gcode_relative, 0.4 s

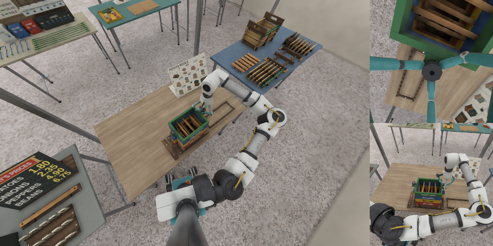R 517 -276 263, 0 0 -100, 96 27 0, 26, tips 0 -19 167, 18 11 166, -17 9 166. Base. Camera 97 -26 1052, 42 -11 -90, -26 -97 0

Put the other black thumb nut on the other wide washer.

G91 G1 X0.6 Y1.4 Z-5.4 A0.1 B-0.4 C-7.7 S11.6
